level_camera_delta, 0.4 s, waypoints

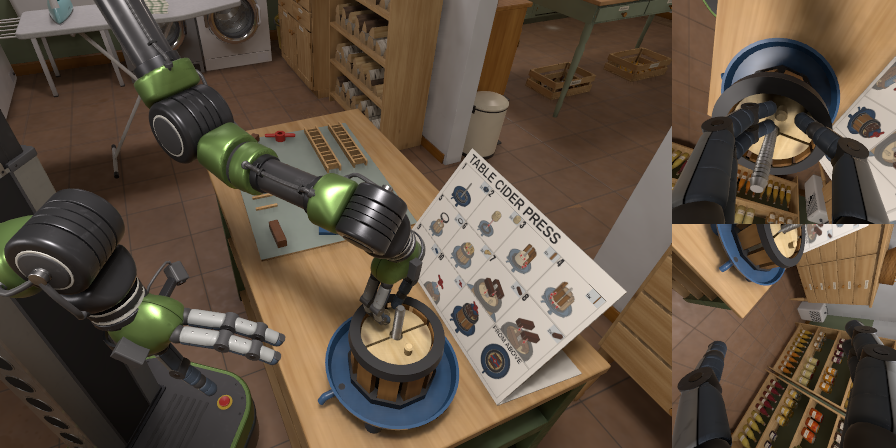R -117 479 273, 76 64 -9, 63 -77 -7, 126, tips 0 -75 146, 12 74 147, -12 74 147. L 94 602 456, -4 100 -7, 76 7 65, 20, tips 0 20 146, 12 -17 147, -12 -17 147. Base. Camera 773, 0 67 74, 100 -1 0

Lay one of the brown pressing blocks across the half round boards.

R500500500t500500500i500500500m500500500 L500476499500500500498t500498500i500500500m500500500 B500500500
